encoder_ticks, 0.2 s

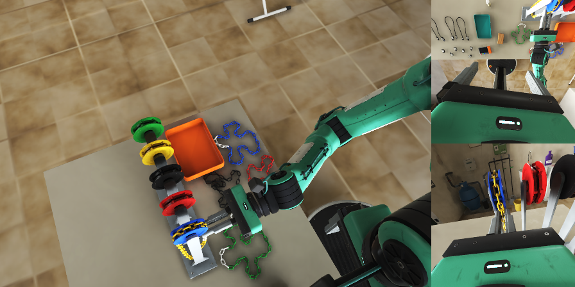R joints 18 15 -30 113 -16 -45 -144, 676 -107 308, 97 18 -13, 18 -98 0, 10. L joints 119 26 -86 99 -61 102 -103, 497 63 593, 0 0 -100, 0 -100 0, 110. Torso joints 779. Camera 689 74 1079, -10 -45 -89, -97 23 -1
2249,2223,1706,3334,1867,1531,405,10,3399,2346,1072,3172,1348,3208,872,110,779

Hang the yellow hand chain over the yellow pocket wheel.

2264,2249,1697,3380,1916,1459,383,0,3399,2346,1072,3173,1349,3208,873,110,779
